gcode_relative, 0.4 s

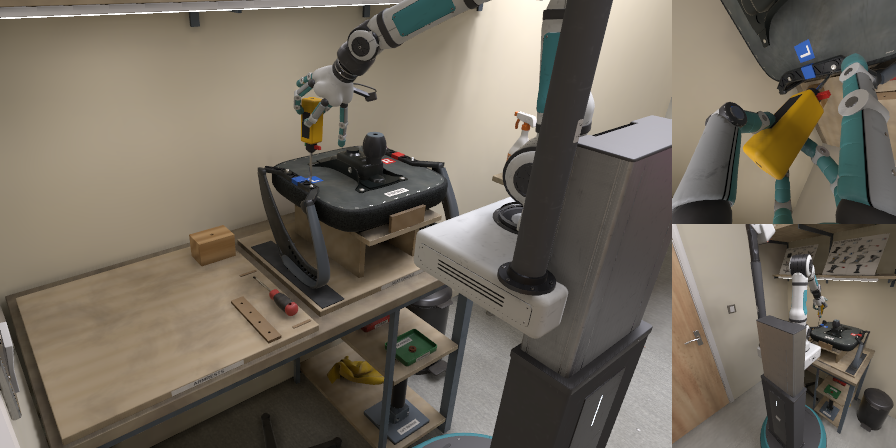R 597 159 449, 65 13 -75, -19 98 0, 40, tips 0 -31 145, 96 -31 142, 15 21 145, -18 20 145, -89 -29 145. Base. Camera -426 854 791, 71 -54 -46, -60 -80 2

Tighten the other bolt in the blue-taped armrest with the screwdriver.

G91 G1 X22.9 Y4.7 Z27.3 A-1.1 B-0.3 C-8.3 S24.8
M100 (middle) 1.3 -0.9 0.1
